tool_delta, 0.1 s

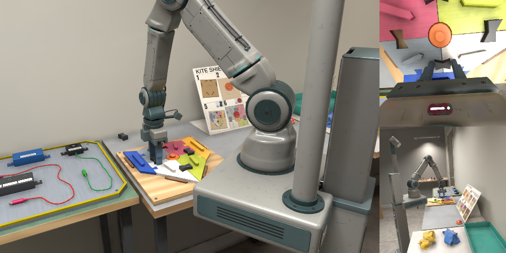R -125 531 1048, 0 100 0, 48 0 -88, 45. Base. Camera 569, -1 37 93, 100 1 0

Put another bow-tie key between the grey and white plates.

R500499485 B500500500
